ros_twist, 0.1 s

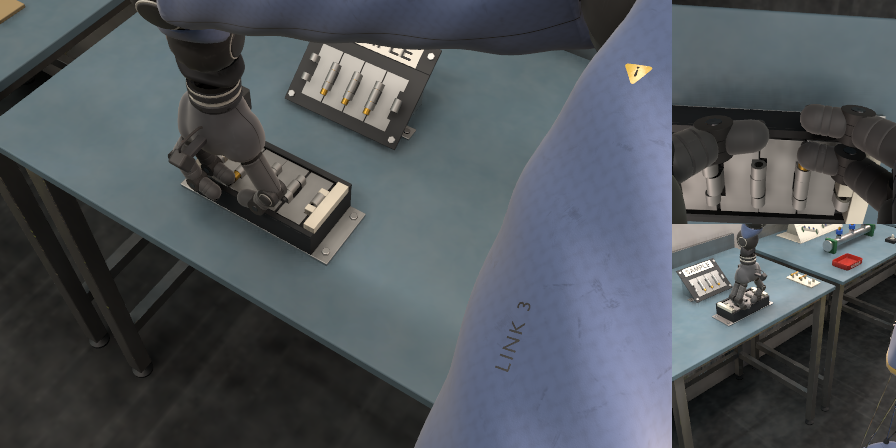R 727 69 56, 1 0 -100, 27 96 0, 21, tips 0 -22 158, 15 21 160, -15 21 160. Camera 216 -222 776, 57 17 -81, 30 -95 1

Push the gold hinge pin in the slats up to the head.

twist: {linear: {x: -0.008, y: -0.055, z: 0.080}, angular: {x: -0.07, y: 0.01, z: -0.16}}
gripper: {position: 0.024}
thumb: {thumb_x: 0.000, thumb_y: 0.000, thumb_z: 0.000}
index: {index_x: 0.000, index_y: 0.000, index_z: 0.000}
middle: {middle_x: 0.000, middle_y: 0.000, middle_z: 0.000}
